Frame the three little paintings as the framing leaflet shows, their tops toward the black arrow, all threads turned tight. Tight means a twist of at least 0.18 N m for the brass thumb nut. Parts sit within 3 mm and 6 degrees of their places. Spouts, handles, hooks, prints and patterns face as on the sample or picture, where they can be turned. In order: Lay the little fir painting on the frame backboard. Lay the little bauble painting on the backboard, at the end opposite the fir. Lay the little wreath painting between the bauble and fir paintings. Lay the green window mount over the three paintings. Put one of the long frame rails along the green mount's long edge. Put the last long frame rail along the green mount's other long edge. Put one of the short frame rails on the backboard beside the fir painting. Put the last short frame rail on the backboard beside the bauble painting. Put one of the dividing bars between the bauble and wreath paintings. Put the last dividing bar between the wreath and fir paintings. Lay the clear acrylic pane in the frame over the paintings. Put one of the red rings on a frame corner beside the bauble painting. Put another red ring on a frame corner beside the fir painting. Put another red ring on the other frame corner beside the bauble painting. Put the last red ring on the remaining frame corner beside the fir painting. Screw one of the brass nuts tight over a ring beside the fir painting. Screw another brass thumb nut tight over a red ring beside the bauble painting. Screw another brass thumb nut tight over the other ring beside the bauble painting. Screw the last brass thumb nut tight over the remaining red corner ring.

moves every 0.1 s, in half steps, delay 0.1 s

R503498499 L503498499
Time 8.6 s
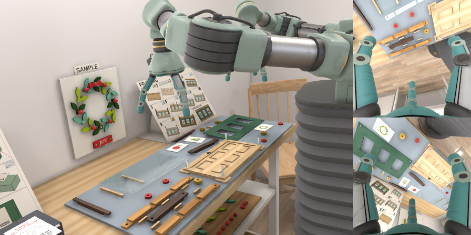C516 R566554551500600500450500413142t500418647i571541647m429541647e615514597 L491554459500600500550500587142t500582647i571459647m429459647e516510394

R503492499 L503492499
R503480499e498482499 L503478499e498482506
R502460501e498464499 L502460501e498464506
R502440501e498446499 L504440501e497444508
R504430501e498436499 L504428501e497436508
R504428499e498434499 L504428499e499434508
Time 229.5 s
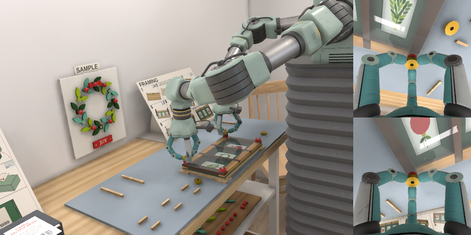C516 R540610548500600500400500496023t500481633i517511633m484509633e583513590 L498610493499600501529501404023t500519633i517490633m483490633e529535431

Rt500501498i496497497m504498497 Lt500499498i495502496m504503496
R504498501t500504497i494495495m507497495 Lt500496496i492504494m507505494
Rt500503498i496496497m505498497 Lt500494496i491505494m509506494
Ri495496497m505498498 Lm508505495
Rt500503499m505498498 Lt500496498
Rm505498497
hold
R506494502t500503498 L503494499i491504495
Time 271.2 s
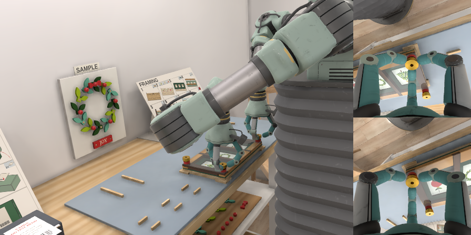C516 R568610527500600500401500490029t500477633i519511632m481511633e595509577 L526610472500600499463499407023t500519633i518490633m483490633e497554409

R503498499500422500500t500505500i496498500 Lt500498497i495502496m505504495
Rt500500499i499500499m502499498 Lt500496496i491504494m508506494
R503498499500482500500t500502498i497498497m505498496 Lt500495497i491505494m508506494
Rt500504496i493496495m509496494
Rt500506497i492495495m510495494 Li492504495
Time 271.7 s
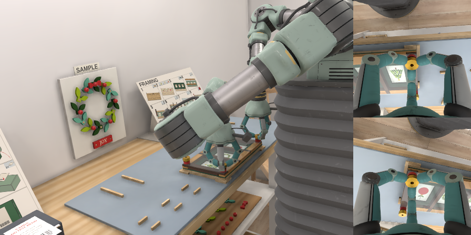C516 R568610528499600500419499441022t500481632i516510632m483509633e590503575 L526610472500600499482499402020t500518631i516491632m485490632e498556408

Rt500505497
Lm507506495
Rt500502499i496497498m506498497
R501494498
R501494496
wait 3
R503496499500528500500 L501496498500528500500
R503496499500558500500 L501496498500558500500t500497498i494504496m506506496
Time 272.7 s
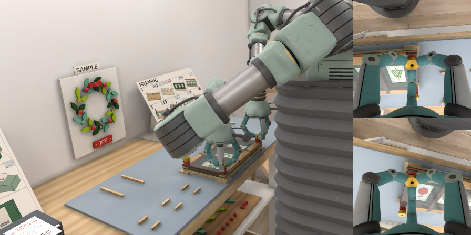C516 R568610527499600500420499441021t500482632i516509632m484509633e590503574 L526610472500600499481499402020t500518632i516491632m485490632e498556408

R503496499500596500500 L501496498500596500500t500498499i495503497m504505497
R503496499500620500500t500503498i494498497m506497496 L501496498500620500500m505504497
R503496499500634500500 L501496498501634498500t500496498i494505496m507504496
R502496501500640500500i494499496m505496496 L501496498501640498500i493505495m508504495
R500496500500642500500 L501496498501642498500t500495497e473442516
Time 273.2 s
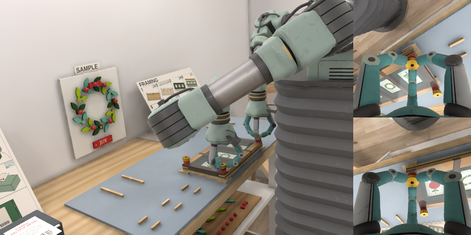C516 R568610527500600500400500497021t500482632i517508632m485510633e595510578 L526610472500600499429499430021t500518632i516490632m484492632e494550410

R502496501500642500500 L501496498503642499500i493506495m508505495
R503496499499642502500i493499496 L501496498503642499500
R503496499499642502500 L502496501500642500500
R503496499499642502500t500504498i492498496m506496496 L502496501500644500500
R503496499498642499500t500505497i492497495m507495495 L502496501500644500500
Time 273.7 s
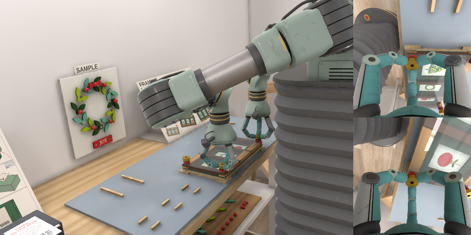C516 R568610527500600500443500582021t500482632i516509632m484509632e603522581 L526610472500600500402500520020t500518632i516491632m484492632e490539413

R503496499498642499500i491497495m508495495 L500496500501642498500
R503496499500640500500 L502496501501642498500e488444530
R503496499500640500500 L502496501501642498500
R503496499500640500500 L502496501500642500500
R503496499500642500500 L502496501500642500500
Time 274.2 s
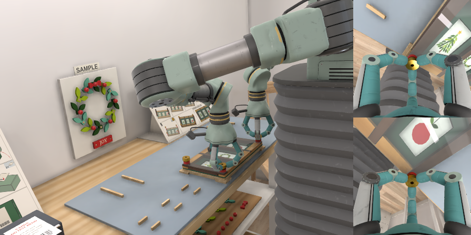C516 R568610527500600500536500593020t500482632i516508632m484509632e610533581 L526610472501600499463501593020t500518632i516491632m484492632e487528418

R503496499500642500500 L502496501500642500500
R503496499500642500500 L502496501501642498500e499444540
R503496499499642502500 L502496501501642498500
R503496499499642502500 L502496501501642498500
R503494499500642500500e515534488 L503496499500642500500
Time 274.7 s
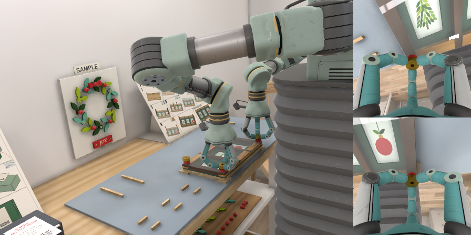C516 R568610527500600499598500521020t500482632i516508632m484509632e615543579 L526610472501600499557500582020t500518632i516491632m484492632e486517425

R503494499500642500500e505518491 L503496499500642500500e505464529
R501496498500642500500e499504497 L503496499500642500500e502480518
R501496498500642500500e498498499 L503496499501640498500i494506495m509504494e501496504
R501496498500642500500e497496501 L503496499501640498500e500502500
R501494498500642500500e497498501 L503496499501642498500e500502500
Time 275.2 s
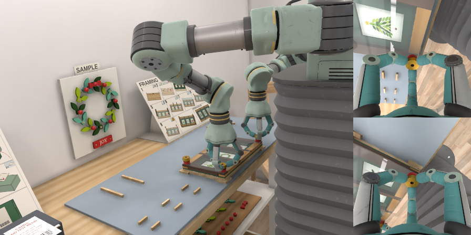C516 R568610527500600500572500430020t500482632i516508632m484509632e617548577 L526610472500600499600500497020t500518632i516491632m484492632e487511431

R501496498500642500500e497498501 L503496499500642500500e501498503
R501496498500642500500e498502499 L503496499500642500500e501498503
R501496498500638500500e500504500 L503496499500638500500e501498503
R501496498500620500500 L503496499500620500500
R501496498500590500500t500504498i493499497m506496496 L503498499500590500500t500496498i495504496m506504496
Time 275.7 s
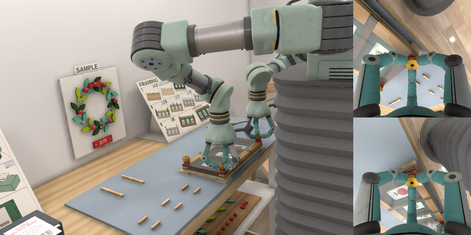C516 R568610527500600500482500402020t500482632i516508632m484509632e617548577 L526610472500600499554499416020t500518632i516492632m485491632e487510431

R501496498499532502500t500501499i498499499m502499499 L503496499500532500500t500499499i498502499m502501499
R501496498499472502500t500499500i501500500m499500500 L503496497500472500500t500501500i501500500m499500500
R501496498500416500500t500498500i502501500m498501500 L503496499500416500500t500502500i502499500m498499500
R501494498500382500500t500497500i502502500m498502500 L501496496500384500500t500502500i502498500m498499500
R503496499503366499500i502501499 L501498496500366500500
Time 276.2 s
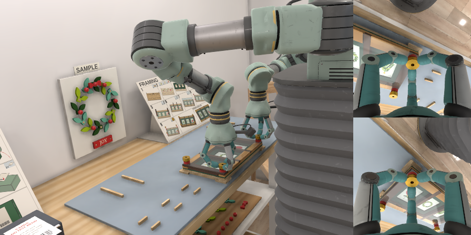C516 R568610527499600500464499407023t500480632i517509632m483509633e617548577 L526610472500600499537499407023t500520632i517491632m483490633e487511430

R503498499502360501500e473442516 L501498498499360502500t500501499m499500499
R503498499502358501500i501501500m499501500 L501500498499358502500t500501500m499499500
R503498499500358500500 L501498498499358502500i501499500
R503498499501358498500 L501498498499358502500m499499500
R503498499501358498500 L501498498501358503500
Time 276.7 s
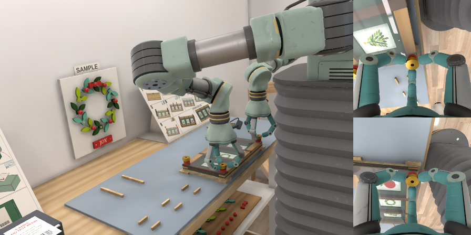C516 R568609527499600500556500417028t500478632i519511632m481511633e612537580 L526610472501600499597499477027t500522632i519490632m481489632e486522423

R502498501500358500500 L503498499499358502500
R503498499500358500500 L503498499501358503500
R503498499500358500500e468440501 L503498499500358500500
R503498499502358501500 L503498499500358500500
R501498498502358501500 L501498498500358500500
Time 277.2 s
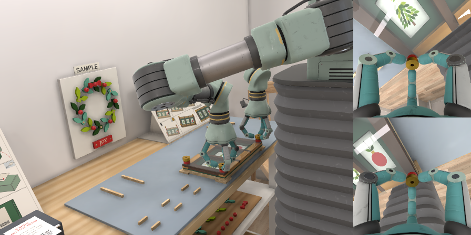C516 R568610527500600499600500501028t500478632i519511632m481511633e607527581 L526610472500600499573500568029t500522632i519489632m481489632e488532416

R501498498502358501500i500500501 L501500498499358502500
R501498498500358500500 L501500498499358502500
R502496501500358500500 L503498499499358502500
R502496501500360500500 L503498499499358502500
R502498501500358500500e470458488 L503498499499358502500e519542488
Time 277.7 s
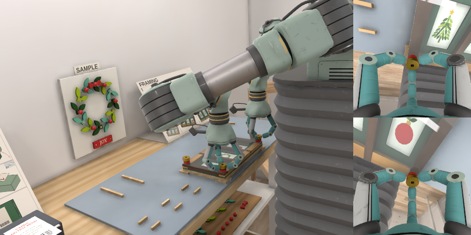C516 R568610527500600500554500584029t500478632i519511633m481511633e599516579 L526610472501600500483501599029t500522632i519489632m481489632e491543411

R503498499502358501500e482476491 L503498499499358502500e511524493
R503498499502358501500e493494495 L502498501499358502500e505512498
R503498499502358501500e498500499 L502498501499358502500e499502502
R503498499500358500500e502504501 L502498501499358502500e499498504
R503498499500358500500e498500499 L503498499499358502500e499500502
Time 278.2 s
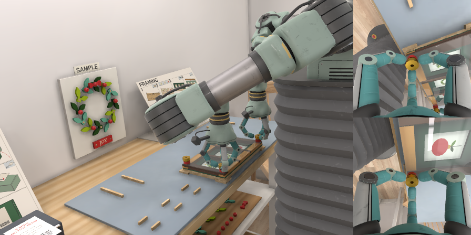C516 R568610527499600500460500592028t500478632i519511633m481511633e595510578 L526610472500600500408501540029t500522632i519489632m481489632e494548410

R503498499500358500500e500500500 L503496499499358502500e499500502
R503498499502358501500e496498499 L503498499500358500500e502502501
R503498499502358501500e498500499 L503498499500358500500e500502500
R501498498502358501500 L503498499500358500500
R503498499502360501500t500504501i496498500m504498500e476470485 L501498498499360502500t500496500i496502500m503502500
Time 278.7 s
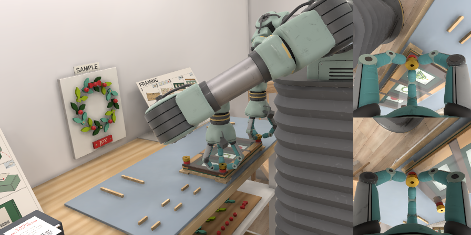C516 R568610527499600500401499517028t500478632i519511633m481511633e595510578 L526610472500600500416500446029t500522632i519489632m481489632e494548410

R501498498500380500500t500505501i495498500m505497500 L503498499499378502500t500495500m504502500
R502496501500404500500t500505500i495497500 L501498498499404502500i496502500m504502500
R500498500500440500500t500500499i499499499m502499499 L503498499500440500500t500497501i499501500m499500500
Rt500503497i496497496m505498496 Lt500499499i497502498m503502498
Rt500505496i493496494m508496494 Lt500497497i493504495m506504495
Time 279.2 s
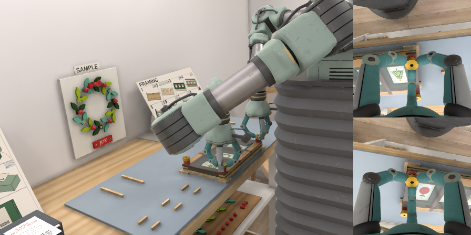C516 R568610527499600499418499442022t500481633i516509634m483509634e591504575 L526610472500600499480499402022t500518633i517491633m483490633e497554409

Rt500504497i495497496m506497496 L502498501t500495496i491505494m509506494
R503496499 Lm508505495
Rt500504498i495497497
R503496499500516500500m505498497 L503496499502516501500
R503496499500544500500 L503496499502544501500
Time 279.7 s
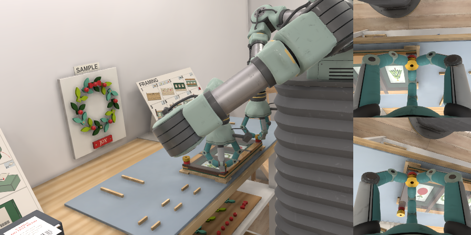C516 R568610527499600500421499439021t500481632i516509632m484508632e590504575 L526610472501600499484499401020t500518632i516491632m484491631e497555408

R503496499500578500500 L503496499502578501500
R503496499500608500500 L502496501500608500500e474454514
R503496499500628500500 L502496501500628500500
R503496499500638500500 L500496500500638500500
R503496499500642500500 L503496499500642500500
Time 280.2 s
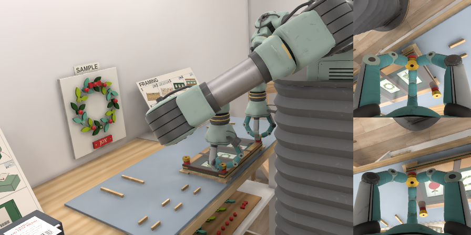C516 R568610527500600500400500496021t500481632i516508632m485509632e595510578 L526610472500600500430500429020t500518632i515491632m484492631e494549410

R503496499500642500500 L503496499500642500500m508502496
R501496498500642500500 L503496499501642498500
R501496498499642502500i493498496m505495496 L503496499501642498500
R501496498499642502500t500505497i492497496m506495496 L501496498501644498500
R503496499499642502500i492497495m507494495 L503496499500644500500e484444528
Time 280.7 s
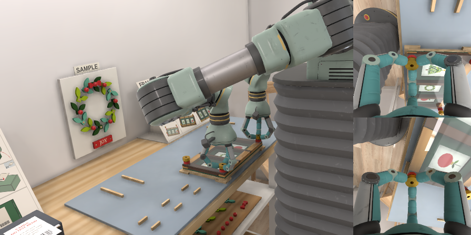C516 R568610527500600500441500581020t500481632i516508632m485509632e603521580 L526610472501600500402501519020t500518632i516491632m484492632e490539413

R503496499498644499500 L503496499500644500500
R503496499498644499500 L503496499500642500500
R503496499500644500500 L501496498501642498500
R503496499500642500500 L501496498501642498500e491442531
R503496499500642500500 L501496498501642498500
